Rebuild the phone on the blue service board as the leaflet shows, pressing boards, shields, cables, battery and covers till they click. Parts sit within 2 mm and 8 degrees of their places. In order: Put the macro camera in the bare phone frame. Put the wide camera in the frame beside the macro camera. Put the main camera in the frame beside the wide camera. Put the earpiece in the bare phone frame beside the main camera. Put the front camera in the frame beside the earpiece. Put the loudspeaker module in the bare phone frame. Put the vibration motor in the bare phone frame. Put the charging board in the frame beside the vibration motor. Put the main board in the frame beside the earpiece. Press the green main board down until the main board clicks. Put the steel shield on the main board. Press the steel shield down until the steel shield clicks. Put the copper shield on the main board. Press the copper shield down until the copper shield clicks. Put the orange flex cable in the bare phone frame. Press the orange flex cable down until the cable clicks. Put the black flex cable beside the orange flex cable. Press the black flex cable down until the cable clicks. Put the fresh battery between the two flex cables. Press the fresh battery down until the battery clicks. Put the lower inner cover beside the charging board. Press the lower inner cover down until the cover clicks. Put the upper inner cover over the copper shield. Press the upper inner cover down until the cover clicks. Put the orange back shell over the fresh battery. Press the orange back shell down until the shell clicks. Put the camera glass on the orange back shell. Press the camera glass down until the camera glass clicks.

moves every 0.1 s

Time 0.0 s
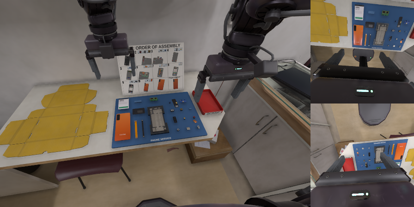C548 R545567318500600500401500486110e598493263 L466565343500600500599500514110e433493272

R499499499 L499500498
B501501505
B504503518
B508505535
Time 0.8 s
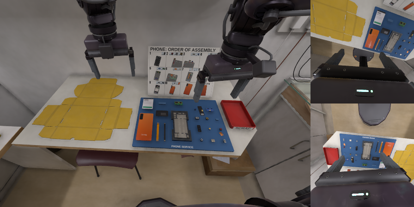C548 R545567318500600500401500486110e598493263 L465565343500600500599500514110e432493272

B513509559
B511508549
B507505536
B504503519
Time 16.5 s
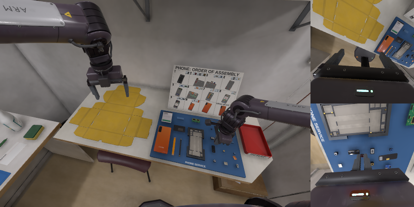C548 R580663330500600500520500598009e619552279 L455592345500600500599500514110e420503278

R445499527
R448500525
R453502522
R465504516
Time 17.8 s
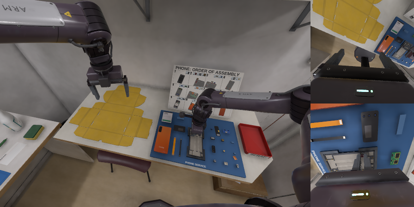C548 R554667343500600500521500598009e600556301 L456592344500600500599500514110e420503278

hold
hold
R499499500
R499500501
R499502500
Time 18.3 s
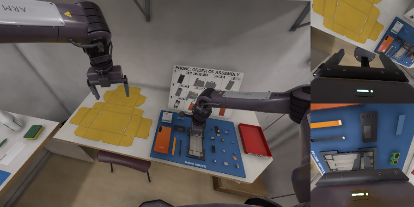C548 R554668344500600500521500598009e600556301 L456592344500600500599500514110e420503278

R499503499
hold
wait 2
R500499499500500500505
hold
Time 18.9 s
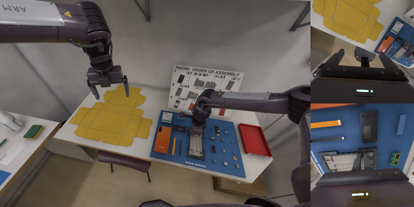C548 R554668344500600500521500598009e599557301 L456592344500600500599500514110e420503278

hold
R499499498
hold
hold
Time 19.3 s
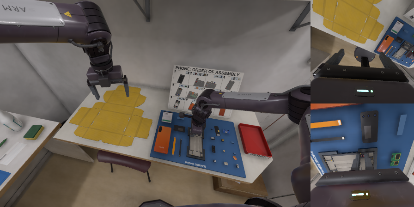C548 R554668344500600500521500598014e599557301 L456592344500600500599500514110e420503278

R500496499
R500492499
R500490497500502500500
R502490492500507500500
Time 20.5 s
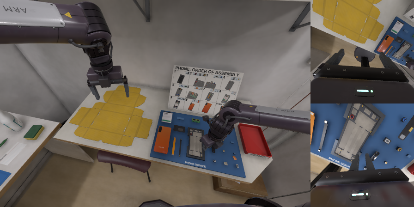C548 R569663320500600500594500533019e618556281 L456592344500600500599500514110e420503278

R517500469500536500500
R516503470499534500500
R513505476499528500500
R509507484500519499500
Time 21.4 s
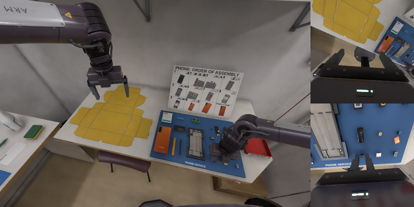C548 R576667307500600500598500481019e625556268 L455592345500600500599500514110e420503278

hold
R500499499
hold
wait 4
R499502499
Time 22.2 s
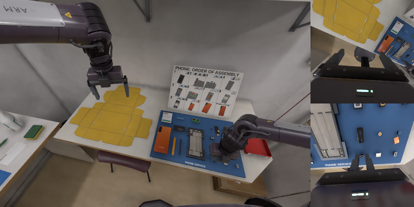C548 R577667307500600500598500481019e625556268 L455592345500600500599500514110e420503278

R498505499
R499505499
R499503499
R499501499
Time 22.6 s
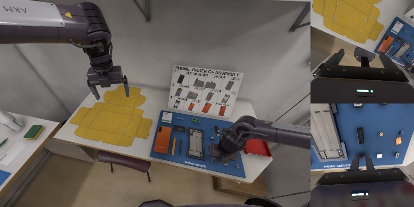C548 R576669307500600500598500481019e624557269 L455592345500600500599500514110e420503278

hold
hold
R499499499501501500490
hold
R499499499500500500500
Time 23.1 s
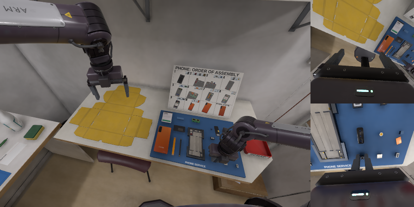C548 R576669307500600500598500480011e624557269 L455592345500600500599500514110e419503278

hold
hold
hold
R500497498500500500497
R500493498
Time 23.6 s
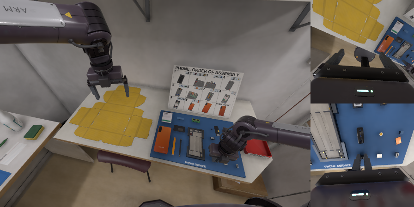C548 R576668307500600500598500480010e624557269 L455592345500600500599500514110e419503278

R498489502
R494487508
R489489517
R484492528
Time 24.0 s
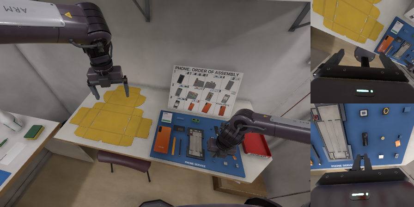C548 R573664313500600500598500480010e623556271 L455592345500600500599500514110e419503279

R480495536e481501537
R477497540
R477498541
R476499541
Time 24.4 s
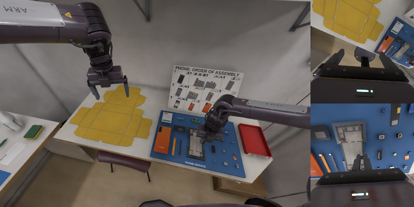C548 R564663331500600500598500480010e614557286 L455592344500600500599500514110e420503278

R477500540501501500500
R479501537
R483503529
R488505520500500500500
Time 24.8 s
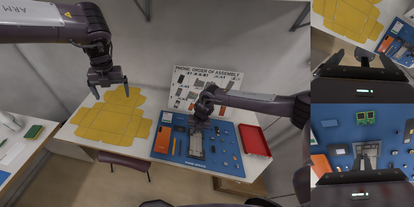C548 R555664346500600500598500479010e602560298 L456592344500600500599500514110e420503278

R493506510
R497507503
R499505499
hold
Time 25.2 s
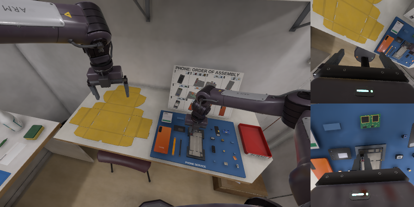C548 R554667348500600500598500479010e599562301 L456592344500600500599500514110e420503278

R500500499
hold
hold
hold
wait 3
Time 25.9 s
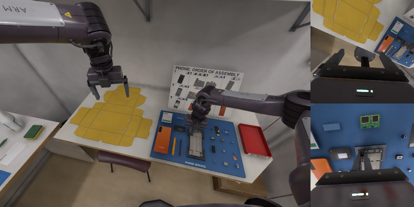C548 R554667348500600500598500479010e599562301 L456592344500600500599500514110e420503278

R499500499
R499502499e495499504
R499503498
hold
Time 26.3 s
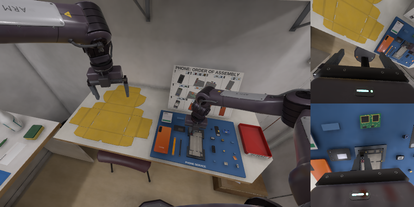C548 R554668348500600500598500479010e598561301 L456592344500600500599500514110e420503278

hold
hold
R499499499500500500505
hold
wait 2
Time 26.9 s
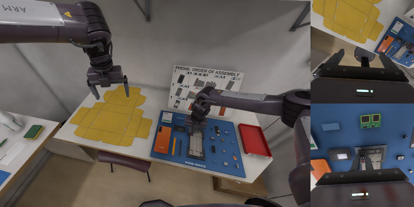C548 R554668348500600500598500479015e598561301 L456592344500600500599500514110e420503278

R500496499
R500492499
R503490497
R511490494498500500500
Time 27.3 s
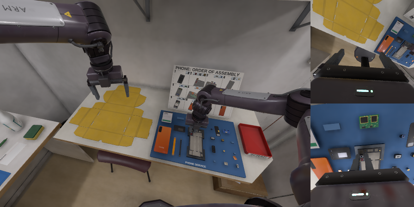C548 R555665347500600499598500479015e600560300 L456592344500600500599500514110e420503278

R524491490495500501506
R537493485492500502500
R548496481490500502500
R554498479489499502500
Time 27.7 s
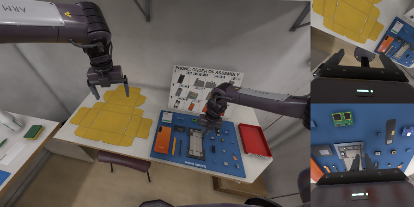C548 R573663341497599487598500480021e607558295 L456592344500600500599500514110e420503278

R554500479488499502500
R550501480489500502500
R539503483491500502500
R527505488494500501500
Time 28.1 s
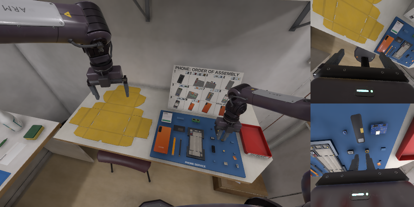C548 R593665334494596472598501480021e610558291 L455592344500600500599500514110e419503278

R515504493497500500500
hold
R500500498
hold
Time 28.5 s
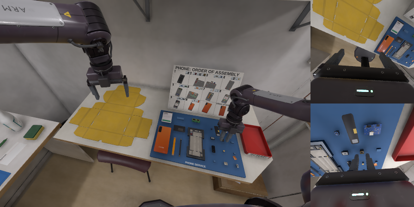C548 R596666333494595470598500480021e610559292 L455592344500600500599500514110e419503278

R499499498
hold
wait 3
R499502499
R499505499
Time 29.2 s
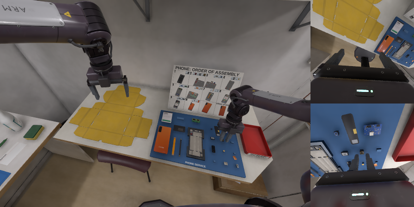C548 R596667333494595470598500480021e609559292 L455592344500600500599500514110e419503278

R499505499499500500500
R499503499500500500489
hold
hold
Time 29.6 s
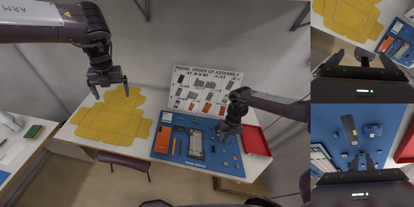C548 R596668333494595470598500480021e609560292 L455592344500600500599500514110e419503278

hold
hold
R499499499
hold
R499495498500500500497e497497505
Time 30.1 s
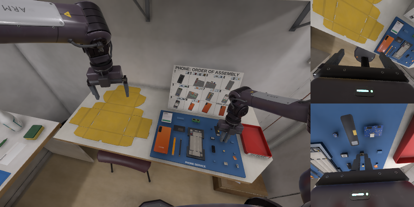C548 R596668333494595470598500480012e609560292 L455592344500600500599500514110e419503278

R498491499
R492488502
R483489504
R468491511
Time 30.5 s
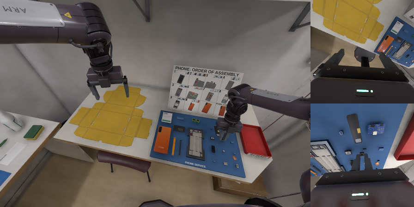C548 R592665334494595470598500480012e608558293 L455592344500600500599500514110e419503278

R455494516e475499523
R447496518e467499530
R445498519e463502528
R447500519
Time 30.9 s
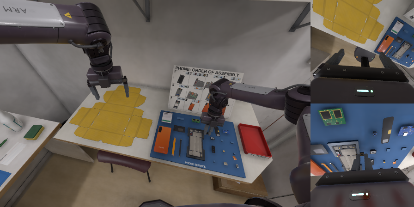C548 R571663342494595470598500480012e596558303 L455592344500600500599500514110e419503278

R452501516500500500500
R465503511
R478505506
R489506502
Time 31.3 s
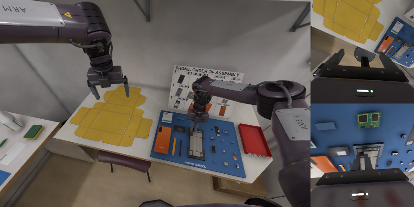C548 R555665348494595469598500480012e584561309 L456592344500600500599500514110e420503278

R497506500
hold
R500500498
hold
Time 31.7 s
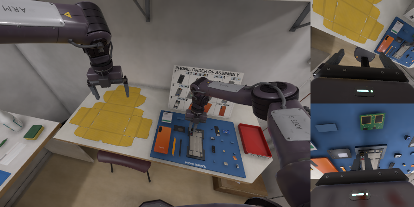C548 R554667349494595470598500480012e582562310 L456592344500600500599500514110e420503278

hold
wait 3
R500500498
R500501497500501500500
R499502497
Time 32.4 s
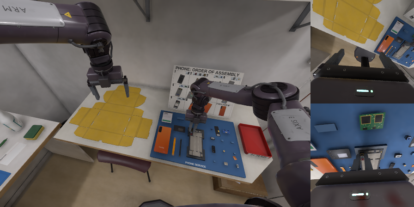C548 R554667348494595470598500479012e583562310 L456592344500600500599500514110e420503278

R499502498
hold
hold
hold
R500499498500500499505
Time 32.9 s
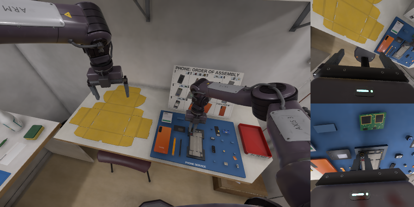C548 R554668348494595469598500479012e582563310 L456592344500600500599500514110e420503278

hold
hold
hold
R499497499
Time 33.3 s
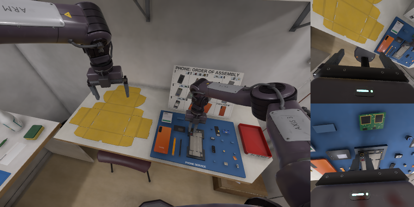C548 R554668348494595469598499479017e582563310 L456592344500600500599500514110e420503278

R499492498
R502490495501500500500
R508491490502500500500
R518493481503500500500
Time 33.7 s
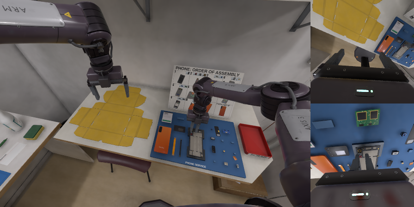C548 R557664346494596471598500479017e587561308 L456592344500600500599500514110e420503278

R528495471505500499500
R535496463506500499500
R538498460507500499500
R540499458507500498500
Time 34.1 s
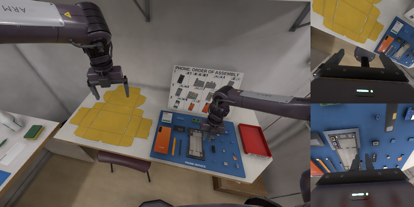C548 R573664330496598481598500479017e608557293 L456592344500600500599500514110e419503278

R540499458507500498500
R540499458507500498500
R540499458507500498500
R539500459507500499500
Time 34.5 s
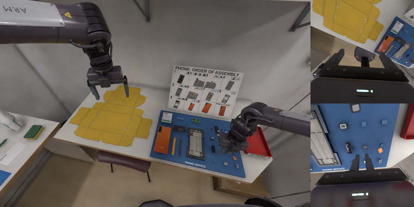C548 R591664312499600492598500479017e624554269 L455592344500600500599500514110e419503278

R536502462507500499500
R529505469506500499500
R520508478504500499500
R511508487
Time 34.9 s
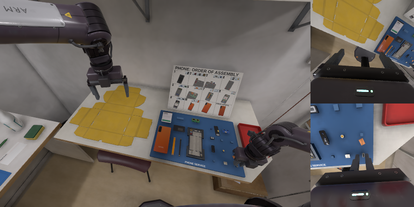C548 R602667301500600500598500479017e629552249 L455592345500600500599500514110e419503279

hold
hold
hold
hold
